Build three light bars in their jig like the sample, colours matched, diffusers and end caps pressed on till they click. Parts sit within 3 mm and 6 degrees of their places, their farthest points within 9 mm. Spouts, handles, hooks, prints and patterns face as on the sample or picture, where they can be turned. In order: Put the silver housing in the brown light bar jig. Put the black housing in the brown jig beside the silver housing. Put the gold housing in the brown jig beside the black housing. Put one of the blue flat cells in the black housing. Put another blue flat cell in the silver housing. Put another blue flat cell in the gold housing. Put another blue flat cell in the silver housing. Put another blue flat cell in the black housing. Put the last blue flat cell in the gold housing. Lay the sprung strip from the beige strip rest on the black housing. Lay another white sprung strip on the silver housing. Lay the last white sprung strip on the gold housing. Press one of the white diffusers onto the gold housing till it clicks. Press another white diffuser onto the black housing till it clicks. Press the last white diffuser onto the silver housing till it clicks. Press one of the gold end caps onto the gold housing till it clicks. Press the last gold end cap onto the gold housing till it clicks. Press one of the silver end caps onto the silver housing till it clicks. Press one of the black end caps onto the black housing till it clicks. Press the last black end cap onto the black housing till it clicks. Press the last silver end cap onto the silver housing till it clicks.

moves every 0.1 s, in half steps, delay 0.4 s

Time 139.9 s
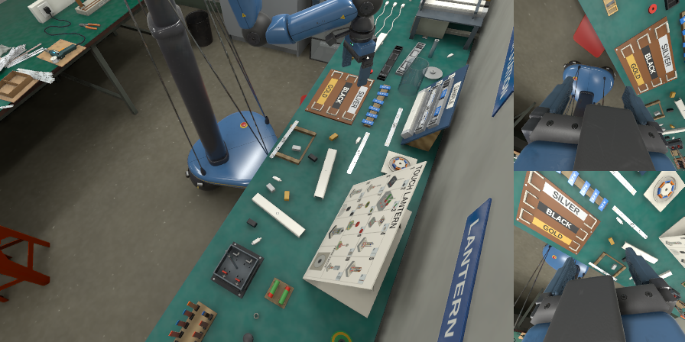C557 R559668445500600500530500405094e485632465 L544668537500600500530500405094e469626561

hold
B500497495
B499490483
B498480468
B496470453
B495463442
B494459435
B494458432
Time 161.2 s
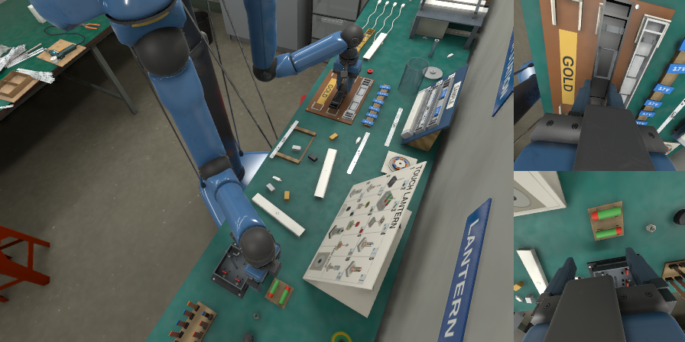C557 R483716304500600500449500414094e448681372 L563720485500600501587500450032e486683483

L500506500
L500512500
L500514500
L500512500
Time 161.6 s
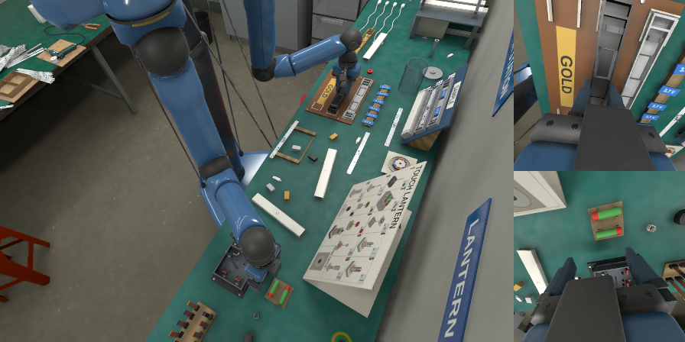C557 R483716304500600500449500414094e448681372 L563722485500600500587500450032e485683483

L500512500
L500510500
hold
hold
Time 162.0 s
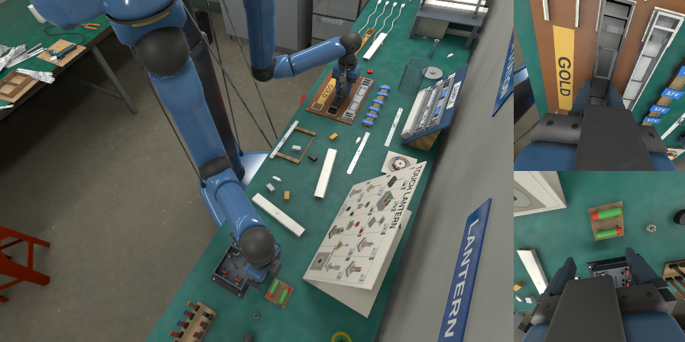C557 R483716304500600500449500414094e448681372 L563725485500600501587500450032e485683483

L500502500500500500515
hold
hold
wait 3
L500496500
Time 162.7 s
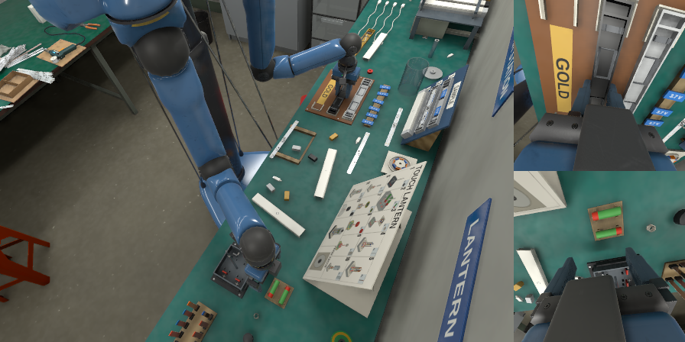C557 R483716304500600500449500414094e448681372 L563726485500600500587500450032e485682483

L500486500
L501474503
L507460516
L515452534501502498500
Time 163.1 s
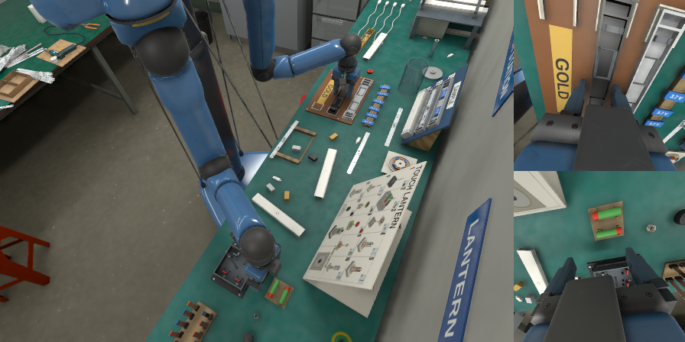C557 R483716304500600500449500414094e448681372 L563727485500600500587500450047e484682483

L526460564502504494500
L539476593502504494500
L544490607
L546498613502502501500
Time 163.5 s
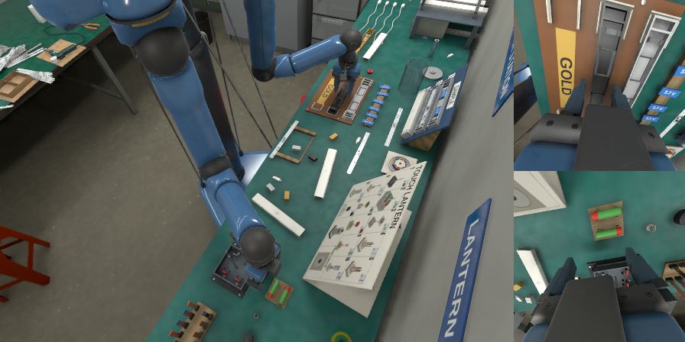C557 R483716304500600500449500414094e448681372 L563723485500600500587500450047e486683483

L546500613501504503500
L546500613500504504500
L545500614500504504500
L545500614499504504500
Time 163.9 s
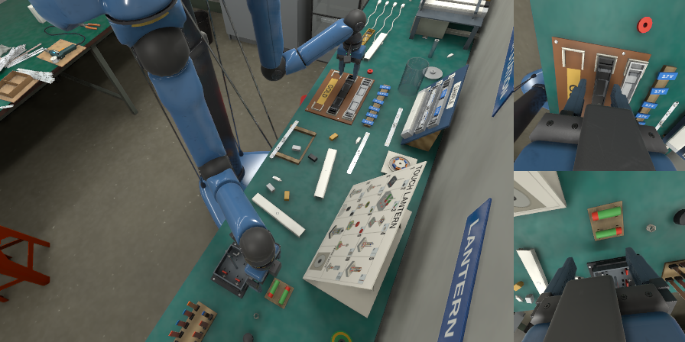C557 R482716304500600500449500414094e448681372 L571715504504600501586497448047e497683484

L546500613499504502500
L548500613502504501500
L546502608503504499500
L540508600501504498500
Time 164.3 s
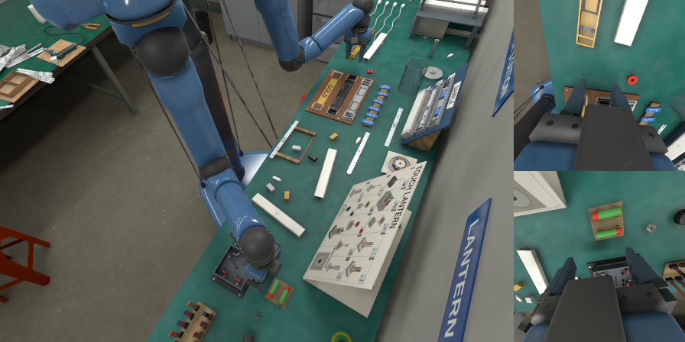C557 R483716304500600500449500414094e448681372 L580715526501600500584499446047e513680493

L534520584
L527532562502502501500
L517534534
L506530511
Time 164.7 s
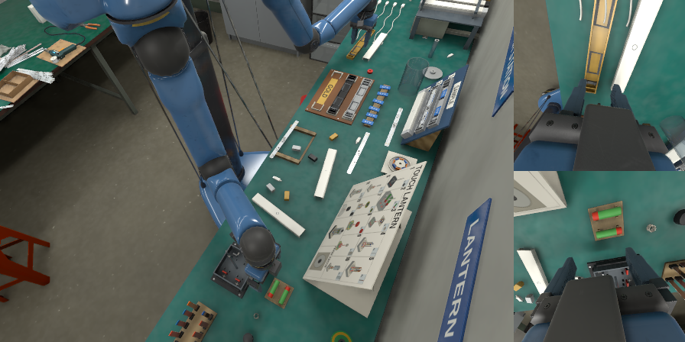C557 R483716304500600500449500414094e448681372 L590715551499600500583500444047e528673508

L502518501
hold
hold
hold
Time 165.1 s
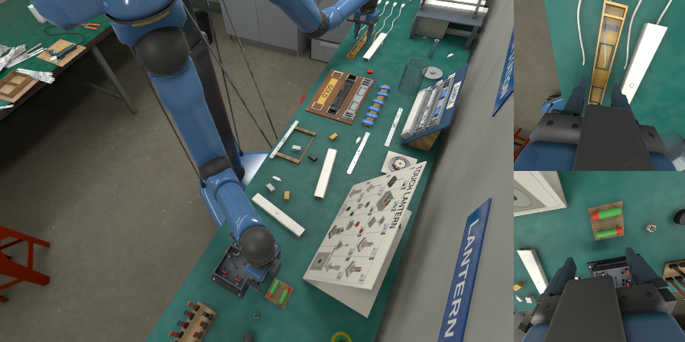C557 R483716304500600500449500414094e448681372 L597721568499600500582501442047e536665517

hold
R489498502 L500508500
R474494507498500499500 L500516500
R454494514496500499500 L500520500
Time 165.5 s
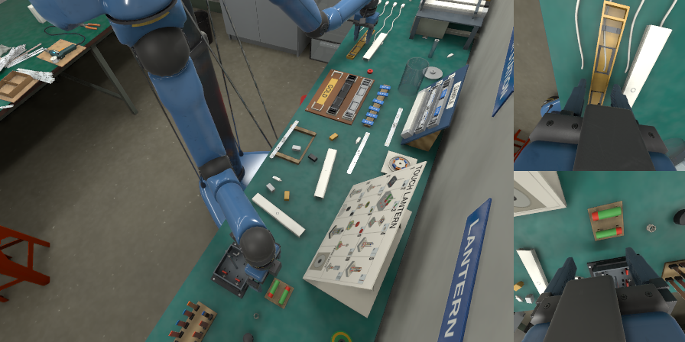C557 R483716304500600500449500414094e448681372 L597723568499600500582501442047e536665517

R432496521494500500500 L499518502501500498477
R410498527 L499512502
R396498530497500501500
R389498532
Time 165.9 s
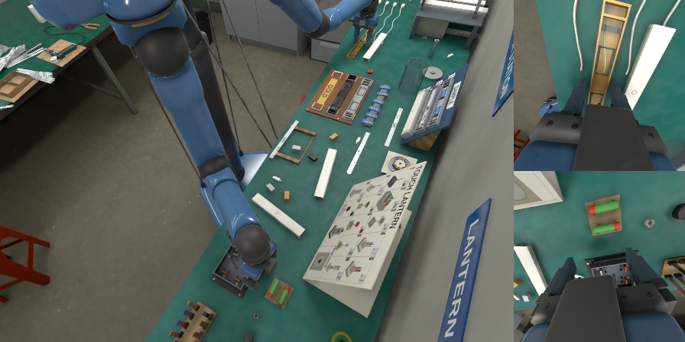C557 R479715305501600499449499414094e447681374 L597726568499600500582501442047e536665517

R384510534501500503500
R383516529 L498496495500500500500
R387514526
R402504526500500500500
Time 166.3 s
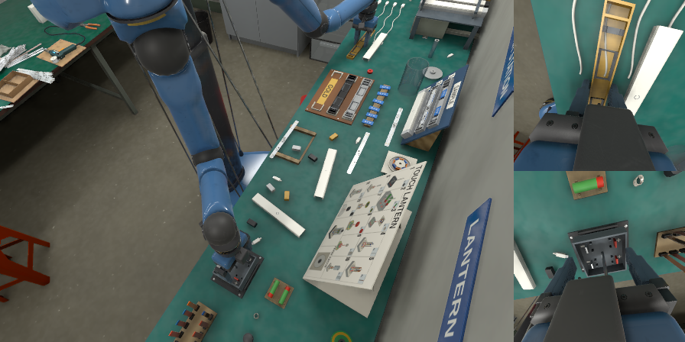C557 R459713311500600495449496414094e441683384 L597728569500600500582500442032e535665517

R421498525 L499498502500500500490
R445496519 L499490502
R468498511 L500476500
R486502503 L498456495
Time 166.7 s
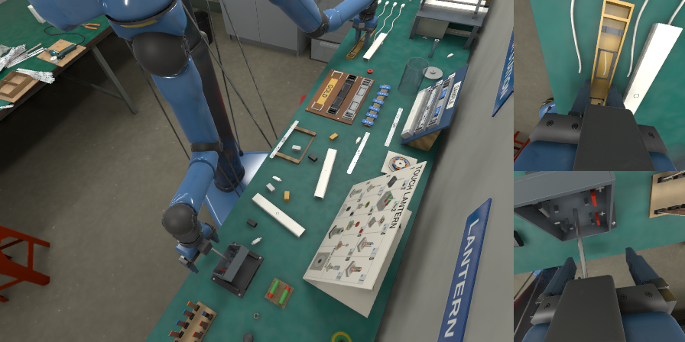C557 R434715318499600496449496414094e439683395 L597728568500600500582500442032e536665517

L494446487500498500500
L484450464500494500500
L471462437500490500500
L460478416501488498500
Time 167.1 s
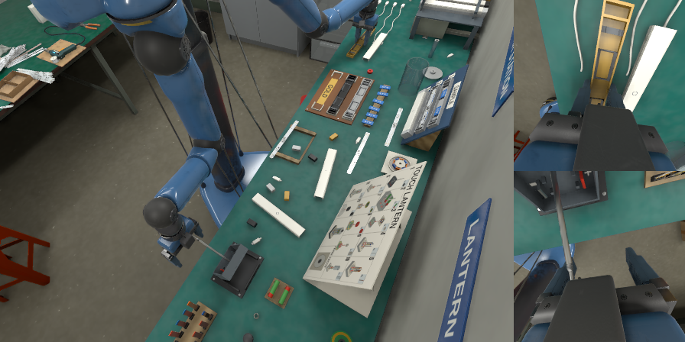C557 R424714322499600495449495414094e441683398 L597725568500600500582500442032e535665517

L454488403499486497500
L452496397498484499500
L453498400500484500500
L460500411501486498500
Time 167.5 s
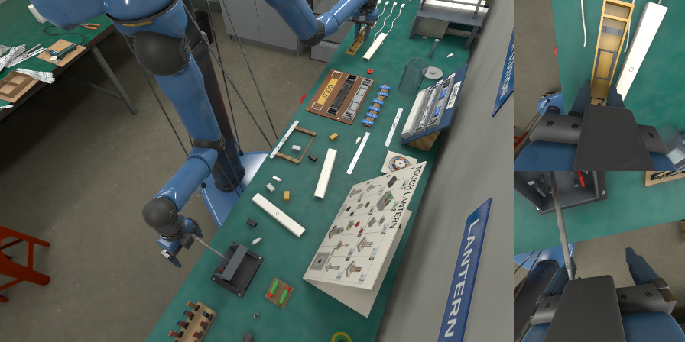C557 R424714321499600495449495414094e441683398 L594715560501600501584500446032e531670512

L466500427499490497500
L477500450498492499500
L486500471
L494500487
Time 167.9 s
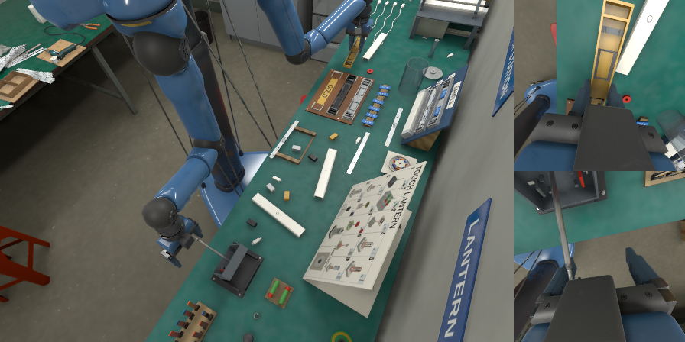C557 R424714321499600495449495414094e441683398 L583714537502600502590499457032e518679498

L498500495
hold
hold
B500499500
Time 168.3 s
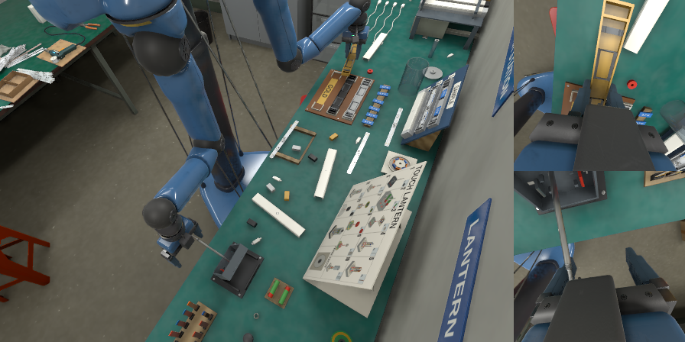C557 R424714321499600495449495414094e441683398 L578714527503600502592498461032e510681491

B497495497
B492487493
R496502499 B486478489
B481470486
B477464483
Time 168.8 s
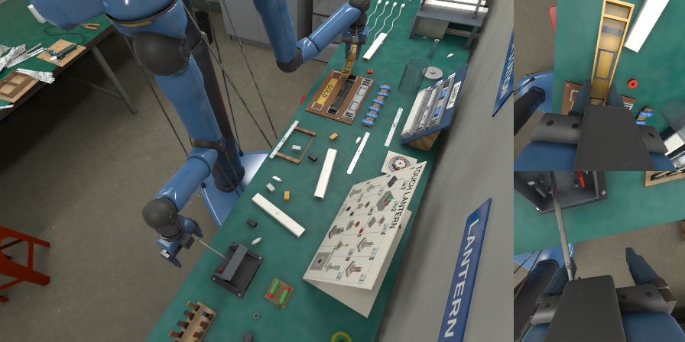C557 R424714321499600495449495414094e441683398 L578714527503600501592498461032e509681491

B475461481
B475461480
B476463481
B479467483
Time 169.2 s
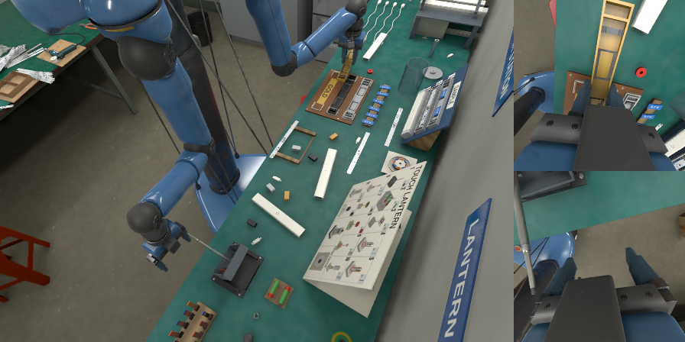C557 R411714318498600495447495416094e430683393 L572714518503600501591498458032e502681484

B483473486
B487480490
B492488494
hold
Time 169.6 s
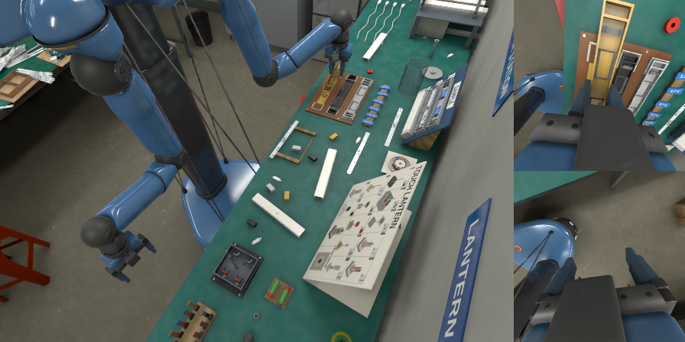C557 R384715311498600495442495419094e408683386 L557714502503600501588498453032e485681472

hold
hold
hold
hold
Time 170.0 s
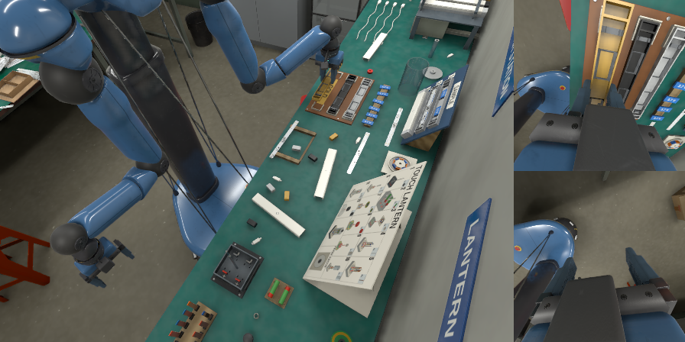C557 R369715308498600495439495421094e396683382 L548713493504600501587497450032e476681466

hold
hold
hold
hold
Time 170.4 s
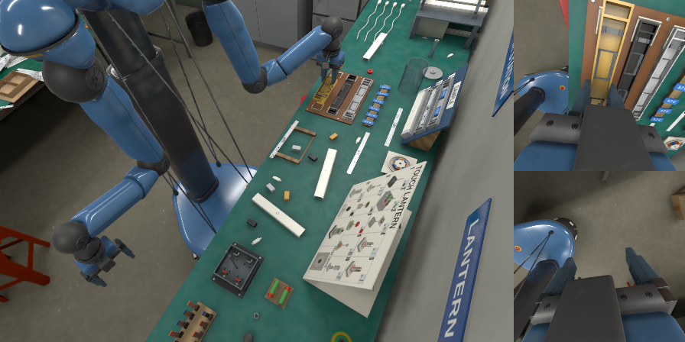C557 R371714309498600495439495421094e397683382 L549714493503600501587498450032e476681466

hold
L500510500499500502500
L500524500499500504500
L503530499
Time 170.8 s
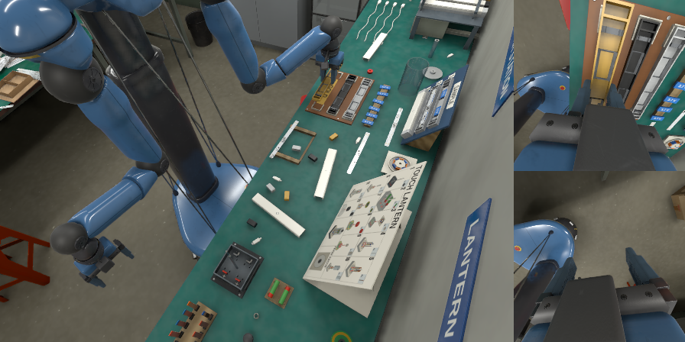C557 R370714308498600495439495421094e396683382 L549714493503600501587498450032e476681466

L503528499499500502500
L500516500499500502500
hold
L500498500
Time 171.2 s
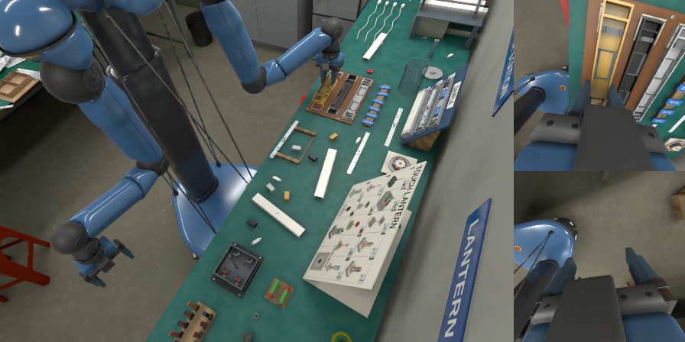C557 R370715308498600495439495421094e396683382 L549717493502600500587499450032e476681466

hold
L500502500
L500512500
L500522500
L500520500
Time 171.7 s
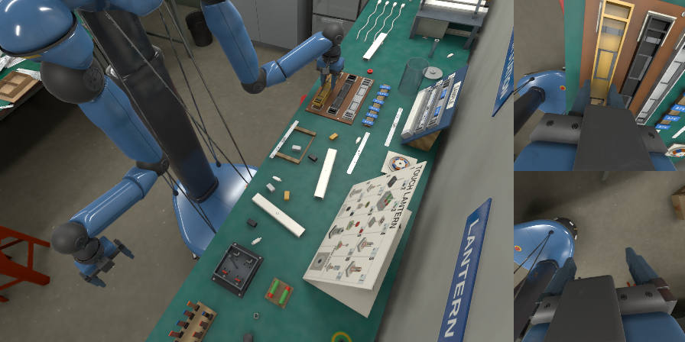C557 R370714308498600495439495421094e396683382 L549721493501600500587499450032e476681466

L500516500
L500512500502500501500
L500510500
L500506500
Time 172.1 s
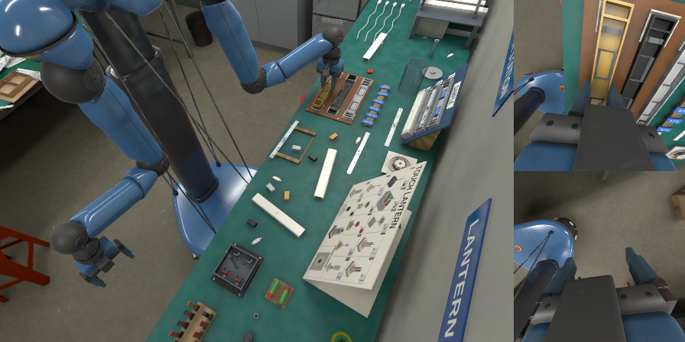C557 R370714308498600495439495421094e396683382 L549723493500600500587500450032e476681466

hold
hold
L500500500500500500515
hold
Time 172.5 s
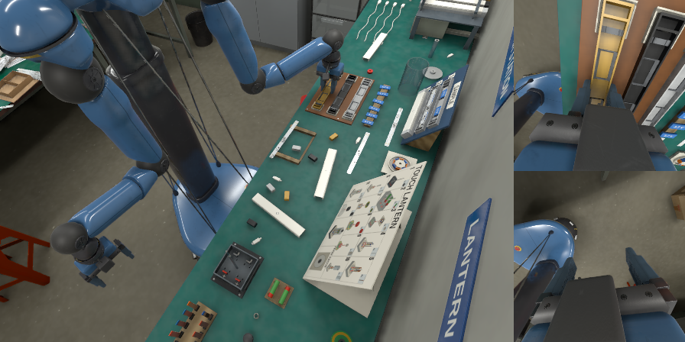C557 R370714308498600495439495421094e396683382 L549727493500600501587500450032e475681466

hold
hold
hold
hold
L500492500
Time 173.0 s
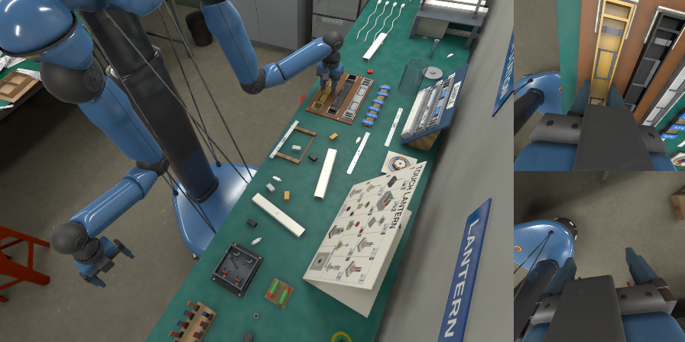C557 R370715308498600495439495421094e396683382 L549727493500600501587500450042e475681466

L500480500
L510464497501498498507
L526450495505498498500
L556454488510496495500
L592470480516492493500
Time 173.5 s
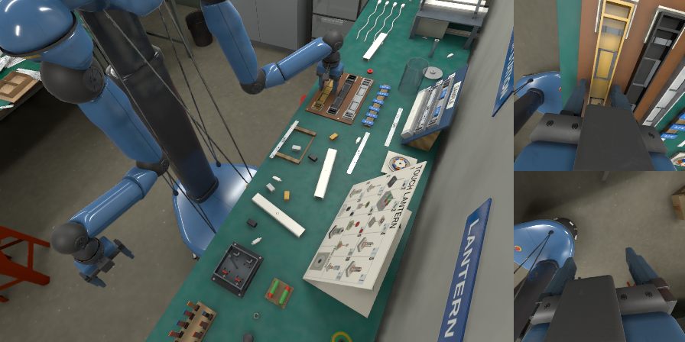C557 R370714308498600495439495421094e396683382 L549727493500600501587500450047e475681466

L615486474519490490500
L624494473521490489500
L622498473524490488500
L620498474524490488500
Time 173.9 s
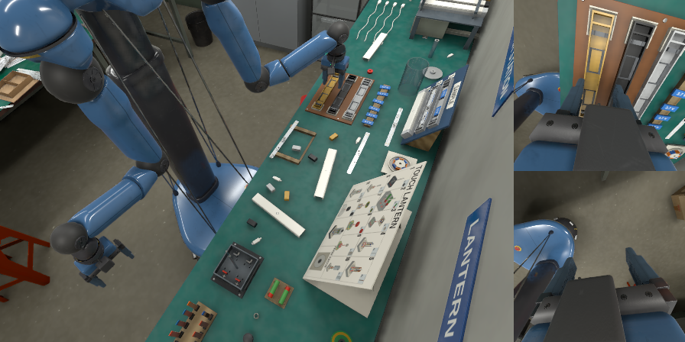C557 R370714308498600495439495421094e396683382 L556717492502600505588500452054e481680466

L608502478521490491500
L590510479516492491500
L562518485511496494500
L530522495506498496500
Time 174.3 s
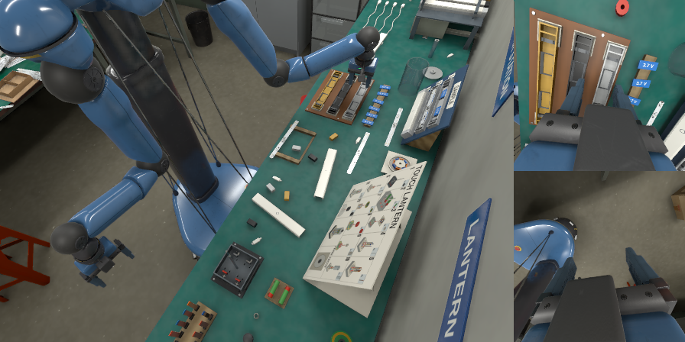C557 R370714308498600495439495421094e396683382 L582715486508597521591501459054e499674464

L509520499
hold
hold
hold
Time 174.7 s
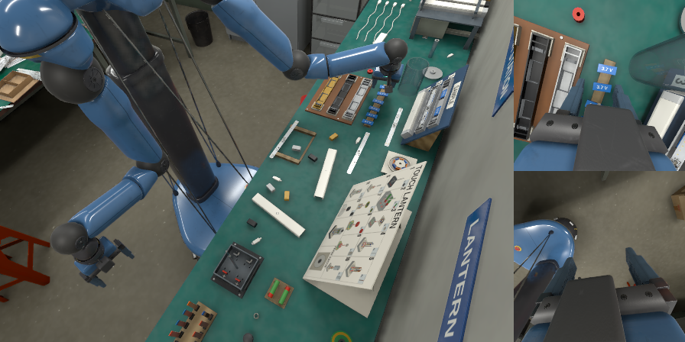C557 R370714308498600495439495421094e396683382 L602717481512593534593501465054e514665460

hold
L500510500
L499518502
L499520502
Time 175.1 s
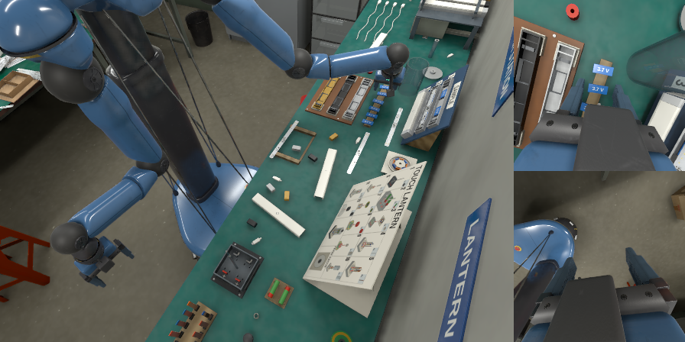C557 R370714308498600495439495421094e396683382 L603720481513593535594501465054e515664460

L502518501500500500477
L500510500
hold
hold
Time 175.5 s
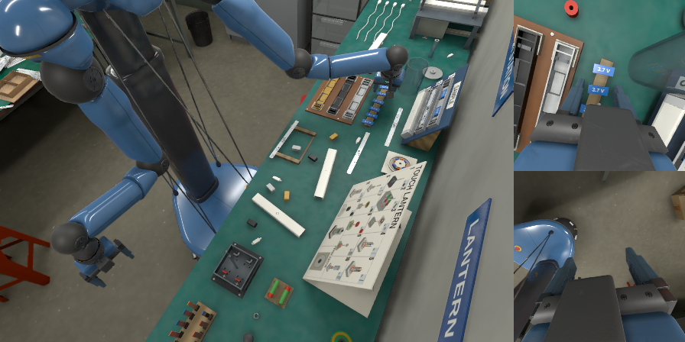C557 R370714308498600495439495421094e396683382 L603722481513593535594501465054e515664460

hold
hold
L500498500
L500486500
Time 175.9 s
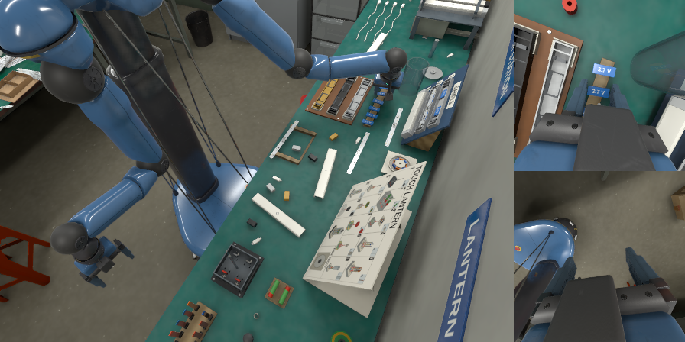C557 R370714308498600495439495421094e396683382 L603724481513593535594501465040e515664460

L499472502501504498500
L489464506500520500500
L476464512500540500500
L461472517500562500500
L451482522500580500500
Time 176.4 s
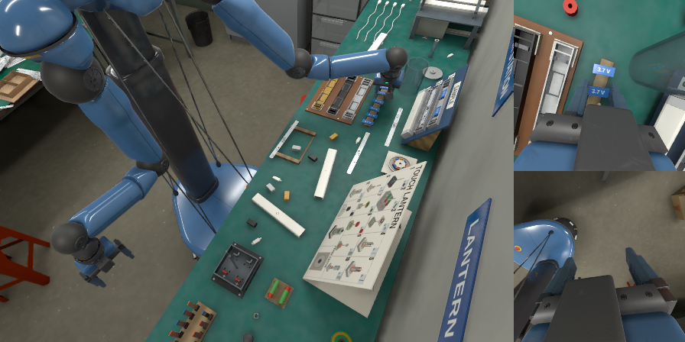C557 R370714308498600495439495421094e396683382 L603722481513593535593500464040e515664460

L444490523500588500500
L442496522500592500500
L442500522502590501500
L444502521502588501500
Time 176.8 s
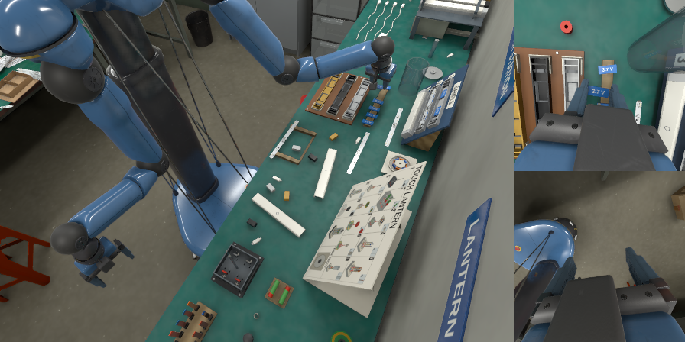C557 R370715308498600495439495421094e396683382 L597716484525593528574500433040e505671462

L448504518500582500500
L448508516500576500500
L454512514502568501500
L461518513502556501500
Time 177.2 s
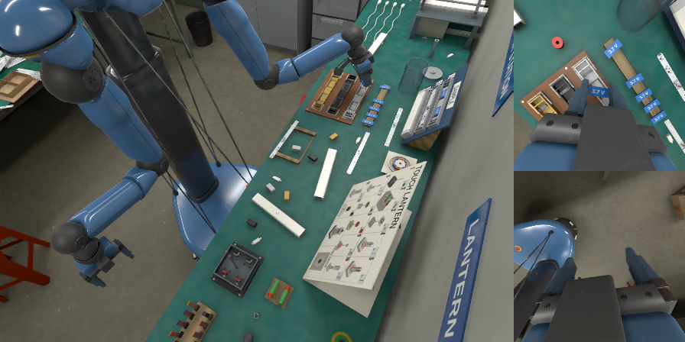C557 R370714308498600495439495421094e396683382 L584715489537593506515500401040e488678466

L476524508499534502500
L488524504499516502500
L497514501
hold
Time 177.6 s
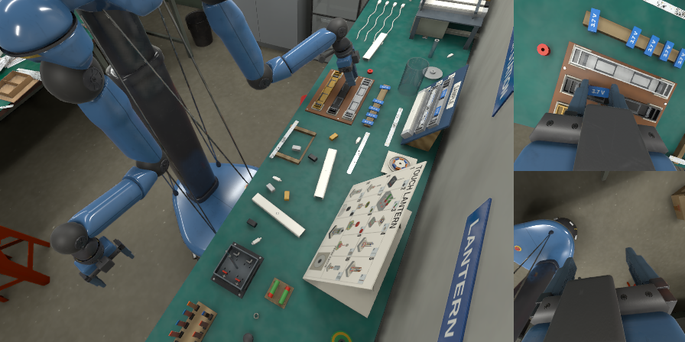C557 R370714308498600495439495421094e396683382 L573717493535593486461501408040e481680469

hold
hold
hold
L499504502502502501500
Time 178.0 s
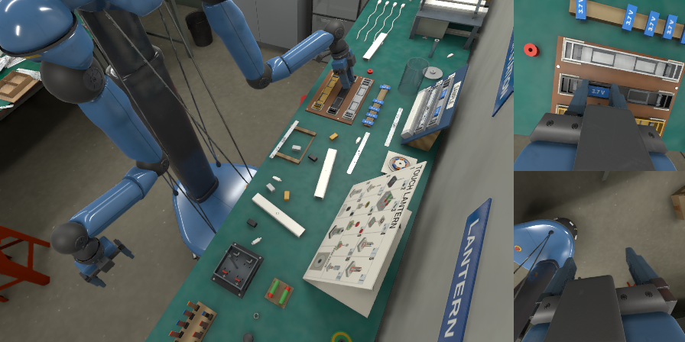C557 R370714308498600495439495421094e396683382 L571721494532593481451500413040e481680470

L499508502
L500512500502500501500
L500516500
L498514499
L499508502
hold
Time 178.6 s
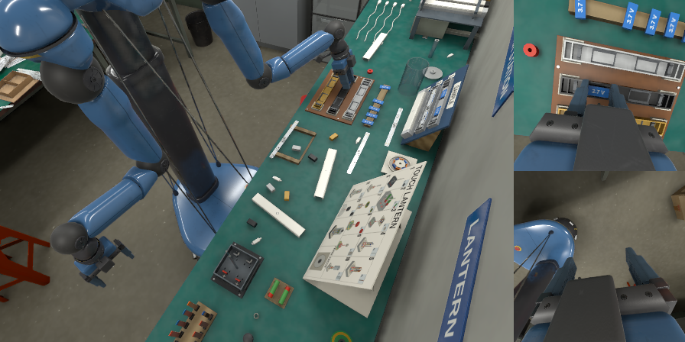C557 R370714308498600495439495421094e396683382 L571722494532593482450500413040e481680470

hold
hold
L500500500500500500515
hold
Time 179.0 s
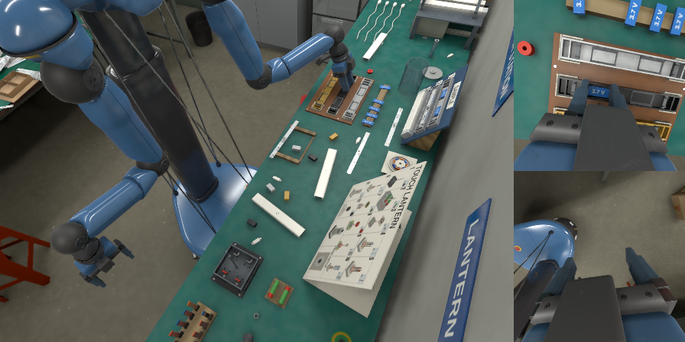C557 R370714308498600495439495421094e396683382 L570724494532593483450501413040e480680470

hold
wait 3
L500494500
L500484500
L509472499501492498500
